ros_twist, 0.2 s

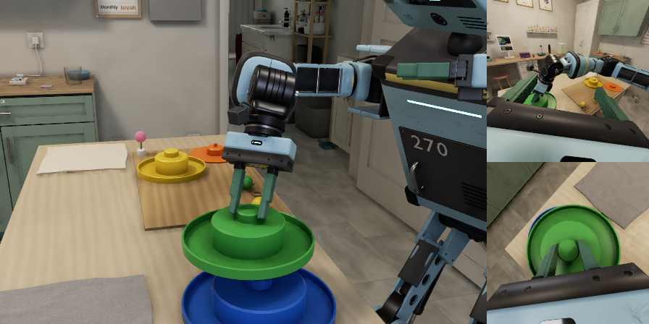R 664 -18 154, 43 28 -86, 54 -84 0, 39. L 413 74 369, 53 -85 -7, -84 -51 -19, 110. Base. Camera 1109 558 493, -57 -75 -33, -80 60 2

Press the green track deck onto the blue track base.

right_twist: {linear: {x: 0.043, y: 0.154, z: -0.023}, angular: {x: 0.02, y: -0.02, z: 0.11}}
right_gripper: {position: 0.025}
left_twist: {linear: {x: 0.000, y: 0.000, z: 0.000}, angular: {x: 0.00, y: 0.00, z: 0.00}}
left_gripper: {position: 0.110}
cmd_vel: {linear: {x: 0.000, y: 0.000}, angular: {z: 0.00}}
